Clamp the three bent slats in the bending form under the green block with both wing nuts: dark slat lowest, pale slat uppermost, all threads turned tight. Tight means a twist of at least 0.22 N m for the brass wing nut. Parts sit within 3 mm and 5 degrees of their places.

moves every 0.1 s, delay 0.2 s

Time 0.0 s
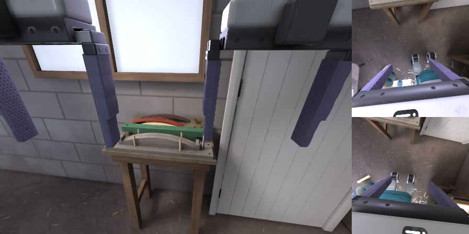C524 R531531298500600500599500489128e587480250 L460530296500600500599500490128e398486260 E506525

hold
R500497500 L500497500
R500491500e500491500 L500491500e500491500
R500483500e500482500 L500483500e500482500
R500476500e500478500 L500476500e501478500
R500474500e499479500 L500475500e501478500
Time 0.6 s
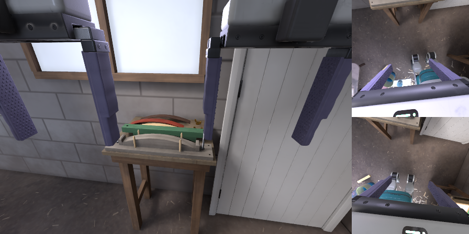C525 R531531298500600500599500489128e586480250 L460529296500600500599500490128e399486260 E506525

R500477500e499479500 L500478500e501479500
R500480500e500480500 L500479500e500480500
R500481500e500480500 L500480500e500480500
R500486500e502480500 L500485500e498481500
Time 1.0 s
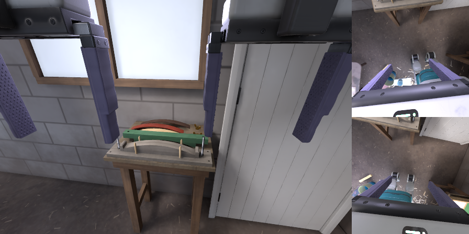C524 R531529298500600500599500489128e586480250 L460528296500600500599500490128e399486260 E506525

R500494500e502487500 Le498488500
R500499500
hold
hold
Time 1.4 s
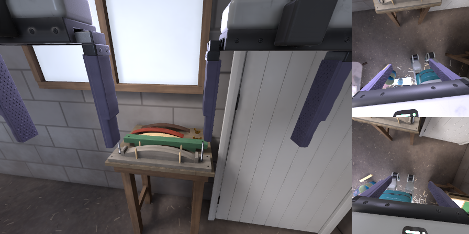C524 R531532298500600500599500489128e587480250 L460530296500600500599500490128e398486260 E506525

hold
hold
B507500499
B518500498
B531500496
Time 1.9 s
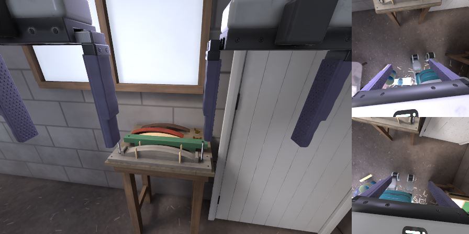C524 R531531298500600500599500489128e587480250 L460530296500600500599500490128e398486260 E506525

B542500494
B551500493
B557499492
B562499491
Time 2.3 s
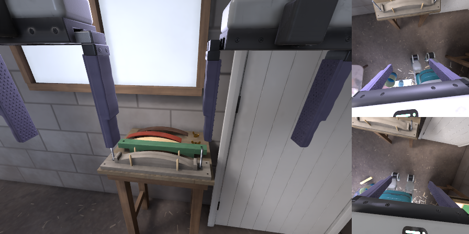C524 R531531298500600500599500489128e586480248 L460530296500600500599500490128e398486257 E506525

B564499491
B563500491
B558500492
B552500493
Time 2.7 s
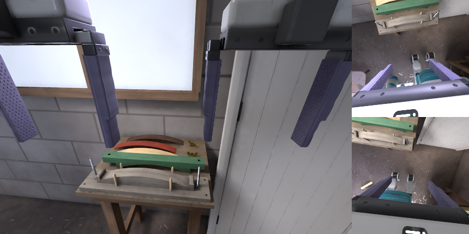C525 R531531298500600500599500489128e586480247 L460530296500600500599500490128e398486256 E506525

B543499494
B533500495
B521500497
B510500498
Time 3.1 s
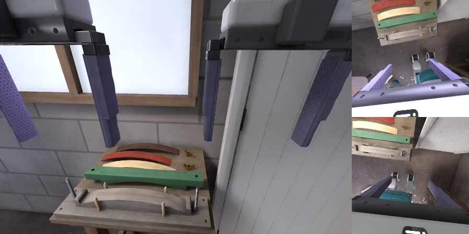C525 R531532298500600500599500489128e586480248 L460530296500600500599500490128e398486257 E506525

B509500498
B521500495
B537500491
B549499488
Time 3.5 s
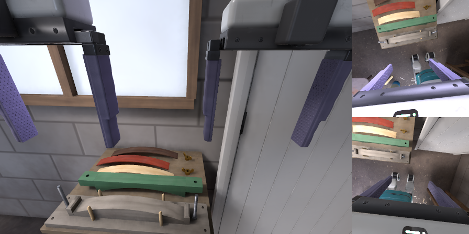C524 R531531298500600500599500489128e587480251 L460530296500600500599500490128e399486260 E506525

B552499487
B548499489
B536500491
B520500495
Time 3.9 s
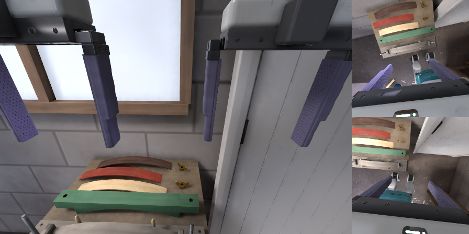C525 R531532298500600500599500489128e586480248 L460530296500600500599500490128e398486256 E506525

hold
hold
hold
hold
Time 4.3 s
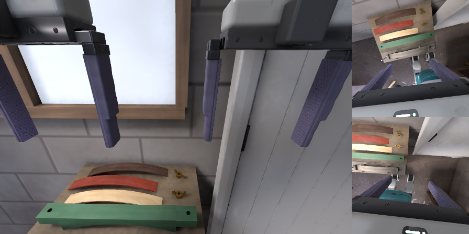C525 R531531298500600500599500489128e587480250 L460530296500600500599500490128e398486260 E506525

hold
hold
hold
E505509
E517532
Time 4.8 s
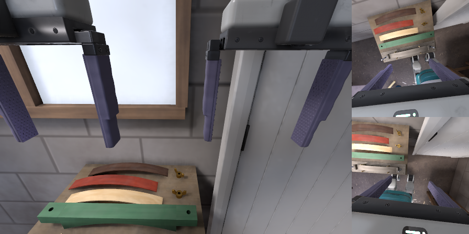C524 R531531298500600500599500489128e587480250 L460530296500600500599500490128e398486260 E506525

E533562
E544582
E543581
E531558
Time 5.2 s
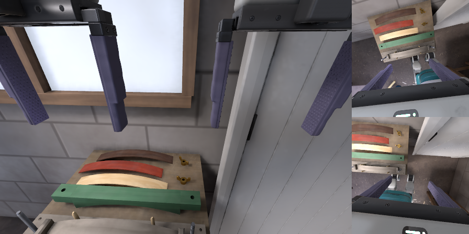C531 R535529297500600500599500484128e588478246 L464528298500600500599500484128e401484266 E509531

hold
hold
hold
hold
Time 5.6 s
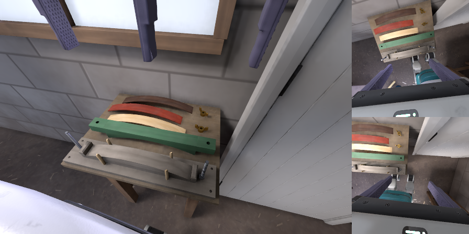C547 R545523293500600500595500469128e589472235 L475522306500600500595500469128e407478283 E518547

hold
hold
R498507499500500500460 L500505504500497500460
R496517497500500500460 L500512510501493500460
R493532494500500500460 L500523520501486500460
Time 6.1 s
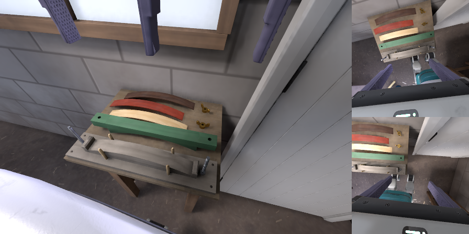C548 R545523293500600500595500468128e589472234 L476522306500600500595500469128e408478284 E518548

R490545492500500500460e507504500 L500533528501480499500
R489553491500500500460e505504502 L500541536502475499460e497515517
R488556490500500500460e504505506 L500546540503472498467e498518521
R487555490500500500474e502505510 L501548541503470498500e499521523
